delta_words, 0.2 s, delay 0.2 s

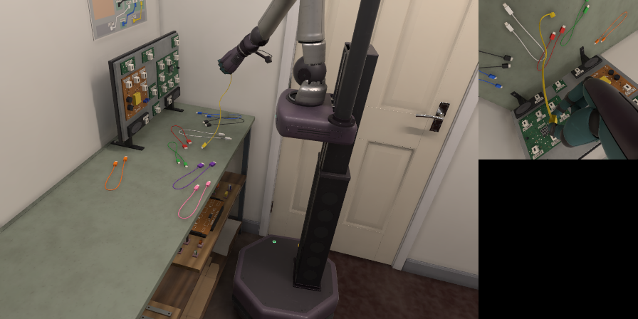R -35 485 1520, -46 37 81, -47 68 -57, 1, tips 14 35 124, 16 58 125, 6 45 63, -10 43 56, -22 41 51. Base. Camera 1667, 4 53 85, 100 -7 0

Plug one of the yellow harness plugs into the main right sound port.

R left 3 down 5 away 92 tipaway 15 ccw 6 tipright 11 close 1t502513496i502486495m500500500r500500499l501500501
